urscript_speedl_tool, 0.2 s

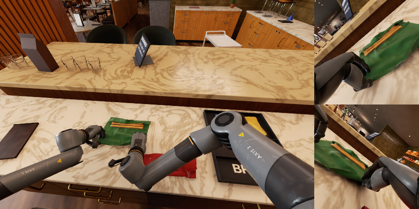R -93 611 321, 3 92 38, 8 -38 92, 0, tips 16 39 124, 24 51 125, 6 51 125, -13 48 121. L -310 628 343, 0 100 2, -9 2 -100, 20, tips 17 -28 124, 25 -65 124, 6 -64 124, -14 -64 121. Base. Head 6 46. Camera 645, 0 72 70, 100 0 0

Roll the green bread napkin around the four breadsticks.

speedl(in_tool([0.000, 0.000, 0.000, 0.00, 0.00, 0.00]), a=5) # right
rq_move(255) # right
set_thumb([0.000, 0.000, 0.000]) # right
set_index([0.000, 0.000, 0.000]) # right
set_middle([0.000, 0.000, 0.000]) # right
set_ring([0.000, 0.000, 0.000]) # right
speedl(in_tool([0.000, 0.000, 0.000, 0.00, 0.00, 0.00]), a=5) # left
rq_move(226) # left
set_thumb([-0.001, -0.014, 0.001]) # left
set_index([-0.001, 0.014, 0.000]) # left
set_middle([0.000, 0.017, 0.001]) # left
set_ring([0.002, 0.022, 0.001]) # left
set_base([0.000, 0.000, 0.00])
set_head([0.00, 0.00])
